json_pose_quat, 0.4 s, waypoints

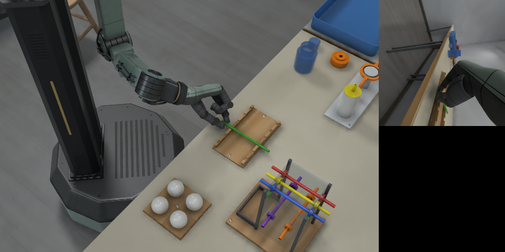R 386 -293 786, 53 -47 -71, 74 67 10, 0, tips 19 45 148, 22 68 150, 8 53 86, -13 48 77. Base. Camera 217 -1129 1903, 5 59 -80, 100 -9 -1
{"arm": {"position": [0.386, -0.293, 0.786], "rotation": [0.366, 0.393, 0.836, -0.111], "gripper": 0.000, "thumb": [0.019, 0.045, 0.148], "index": [0.022, 0.068, 0.150], "middle": [0.008, 0.053, 0.086], "ring": [-0.013, 0.048, 0.077]}, "base": [0.000, 0.000, 0.000]}

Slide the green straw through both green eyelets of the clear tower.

{"arm": {"position": [0.386, -0.293, 0.806], "rotation": [0.368, 0.393, 0.836, -0.106], "thumb": [0.020, 0.047, 0.148], "index": [0.022, 0.066, 0.150], "middle": [0.008, 0.053, 0.085], "ring": [-0.013, 0.049, 0.076]}}
